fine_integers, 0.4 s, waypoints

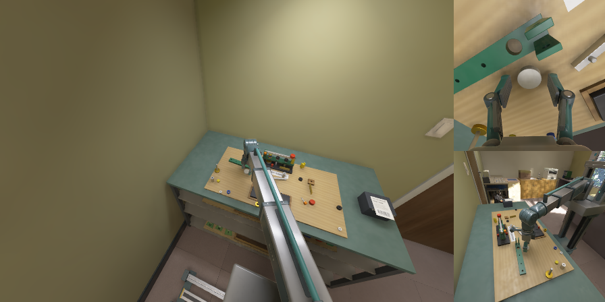R 701 320 38, 0 0 -100, -52 -85 0, 57. Base. Camera 32 201 844, 68 27 -69, 37 -93 0
70072,32045,3771,30193,-8534,-5,5675,0,0,0

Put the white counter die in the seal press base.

70072,32045,3171,30195,-8589,40,5675,-4,17,0
